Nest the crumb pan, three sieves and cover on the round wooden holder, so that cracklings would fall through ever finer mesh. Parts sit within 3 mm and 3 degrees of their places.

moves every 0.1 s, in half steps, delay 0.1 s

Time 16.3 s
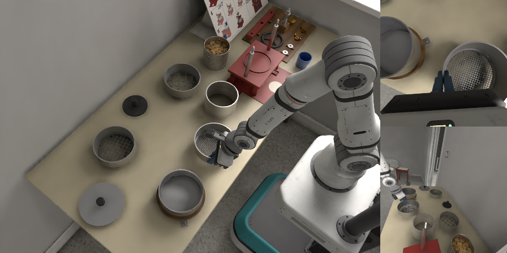C559 R526768379460591506517501599003e588631372

R502430467502472499500
R494432455502466499500
R484446440500464500500
R477458428500464500500
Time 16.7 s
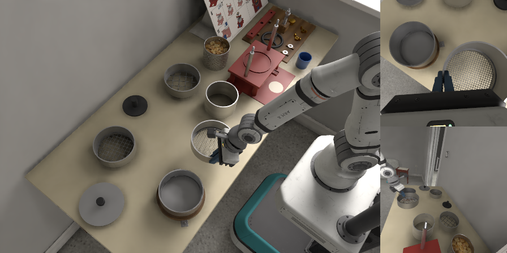C559 R525754371460591498495500600003e602625370

R467472416500464500500
R460482405500464500500
R457490401500468500500
R455496402500470500500
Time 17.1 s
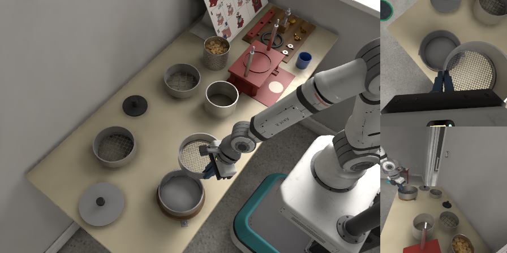C559 R518749353462592488470500595003e603624366

R456502409500474500500
R459508420500478500500
R467514439500486500500
R477518460
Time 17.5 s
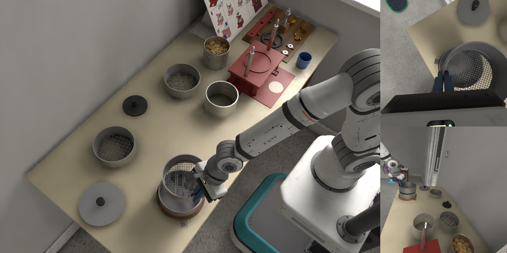C559 R510750335465592482454500589003e595628360

R486518480500498503500
R494512492500500503500
R499510498501502502500
R500508500
